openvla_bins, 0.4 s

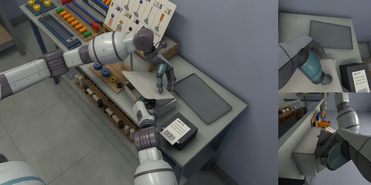R 67 60 1133, 56 -23 80, -68 -67 29, 0, tips 22 44 152, 30 62 155, 5 65 156. L 127 -20 1195, 8 100 3, -60 7 -80, 73, tips 21 -12 153, 30 -104 155, 6 -106 154. Base. Camera 1895, 0 -61 -79

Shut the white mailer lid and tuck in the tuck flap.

128 128 127 128 128 128 0 127 120 130 128 134 129 128 135 131 129 130 127 129 137 138 152 128 128 128 128 128 128 128 129 128 128 128 128
